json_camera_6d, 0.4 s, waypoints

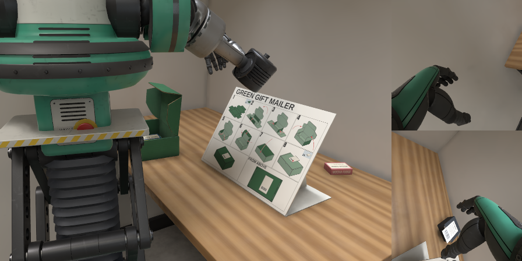R 71 -235 1203, 25 94 23, 30 -30 90, 96, tips 15 -9 124, 21 104 125, 4 103 125, -13 103 121, -28 102 104. L -626 -330 1087, -26 79 55, 1 58 -82, 80, tips 15 1 124, 21 -94 125, 4 -94 125, -12 -95 122, -28 -95 107. Base. Camera 1265, 1 -95 -32
{"right": {"position": [0.071, -0.235, 1.203], "rotation": [-0.920, 0.157, 0.360, 0.302, -0.304, 0.904], "gripper": 0.096, "thumb": [0.015, -0.009, 0.124], "index": [0.021, 0.104, 0.125], "middle": [0.004, 0.103, 0.125], "ring": [-0.013, 0.103, 0.121], "little": [-0.028, 0.102, 0.104]}, "left": {"position": [-0.626, -0.330, 1.087], "rotation": [0.966, 0.208, 0.156, 0.009, 0.575, -0.818], "gripper": 0.080, "thumb": [0.015, 0.001, 0.124], "index": [0.021, -0.094, 0.125], "middle": [0.004, -0.094, 0.125], "ring": [-0.012, -0.095, 0.122], "little": [-0.028, -0.095, 0.107]}, "base": [0.000, 0.000, 0.000]}

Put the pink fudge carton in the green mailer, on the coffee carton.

{"right": {"position": [0.234, -0.203, 1.182], "rotation": [-0.687, 0.013, 0.727, 0.708, -0.217, 0.672], "gripper": 0.096, "thumb": [0.015, -0.009, 0.124], "index": [0.021, 0.104, 0.125], "middle": [0.004, 0.103, 0.125], "ring": [-0.013, 0.104, 0.121], "little": [-0.028, 0.102, 0.104]}, "left": {"position": [-0.626, -0.330, 1.087], "rotation": [0.965, 0.208, 0.157, 0.009, 0.575, -0.818], "gripper": 0.080, "thumb": [0.015, 0.001, 0.124], "index": [0.021, -0.094, 0.125], "middle": [0.004, -0.095, 0.125], "ring": [-0.012, -0.094, 0.121], "little": [-0.028, -0.095, 0.107]}, "base": [0.000, 0.000, 0.000]}
